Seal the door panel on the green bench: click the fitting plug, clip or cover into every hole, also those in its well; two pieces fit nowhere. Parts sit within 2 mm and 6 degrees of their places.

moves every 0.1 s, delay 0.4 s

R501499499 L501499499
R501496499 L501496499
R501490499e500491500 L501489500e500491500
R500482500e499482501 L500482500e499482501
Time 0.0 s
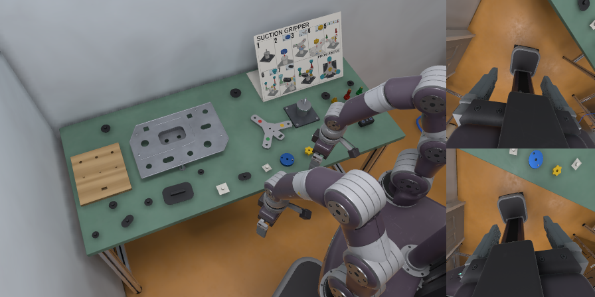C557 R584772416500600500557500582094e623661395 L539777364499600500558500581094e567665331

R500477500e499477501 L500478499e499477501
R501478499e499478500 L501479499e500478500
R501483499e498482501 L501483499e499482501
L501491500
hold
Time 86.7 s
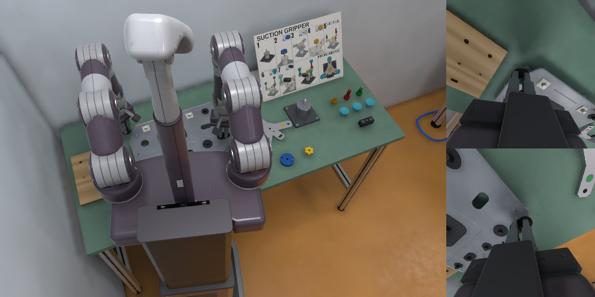C557 R502817473501600499600499490011e506691459 L406817477499600500569500573011e413694451

R488504508 L512502493
R494503504 L507502496
hold
L501500499
R500499499
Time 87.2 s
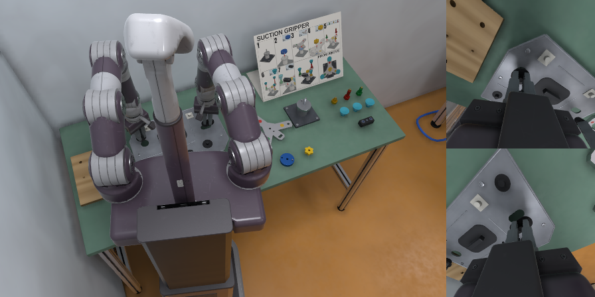C557 R486816487500600499600500494011e497695460 L421816468500600500569500573011e424691451

R500499499
hold
L501499499
hold
hold
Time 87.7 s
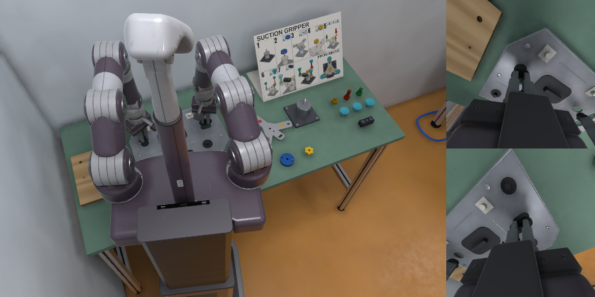C557 R484817488500600500600500494011e496696461 L423817468500600500569500573011e425692451

L500499499
hold
R501499498 L499499499
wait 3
R500501499500499500500 L501504499
R500503499 L501509499
R500505499 L500512499
R500505499 L500512499
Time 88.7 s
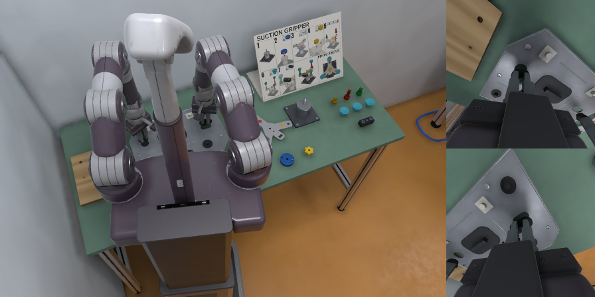C557 R485817488500600500600500494011e497696461 L423817467500600500569500573011e425692451

R500504499 L500511499
R501503500 L500509499500502500500
R501504500 L500505499500513500500
R500504499 L500503499500524501500
R499504499 L500500500500530500500
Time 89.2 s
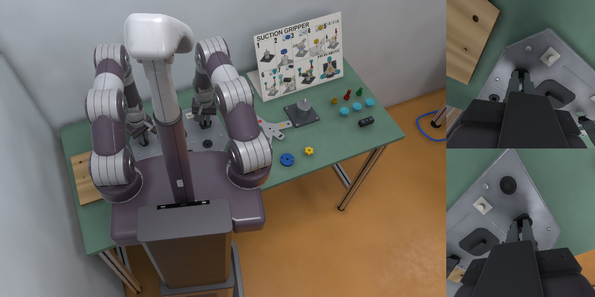C557 R484819488500600500600500495011e496698461 L423822468500600500569500573011e425696453

R500504499 L500500499500529500500
R500507499
R501509499 L500502499500501500500
R500511499 L500506499
R500513499 L500509499
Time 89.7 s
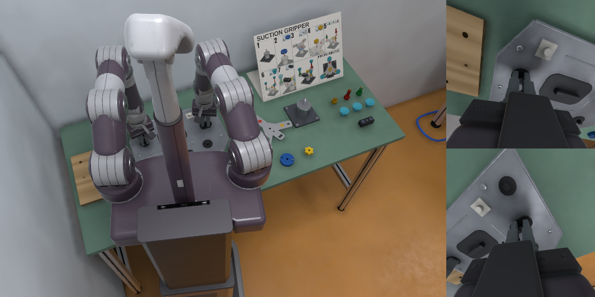C557 R484822488500600500600500495011e496700462 L423824468500600499589500546011e425699453

R500512499 L500510499
hold
hold
R500503499 L500503499
R501498499 L500497499
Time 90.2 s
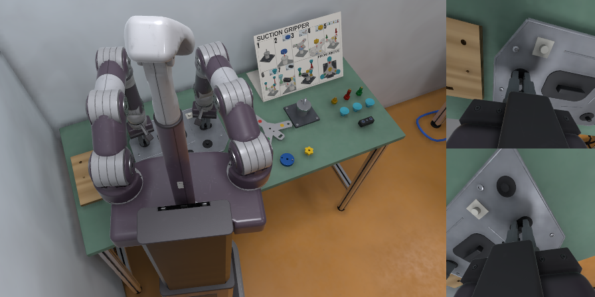C557 R485825488500600500600500495011e496704463 L423825468500600500591500541011e425699454

R501497499 L500496499
hold
hold
R501497499500500500512 L500496499500499501512
hold
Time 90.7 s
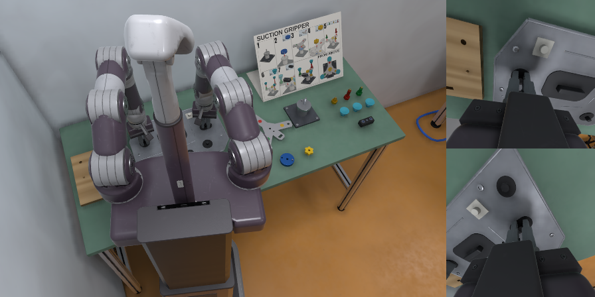C557 R485825488500600500600500495011e496703462 L423825468500600499591500541011e425699454

L500497499500500500500
hold
R500495499 L500495499
R501486498 L500485498
R508476494 L497473495
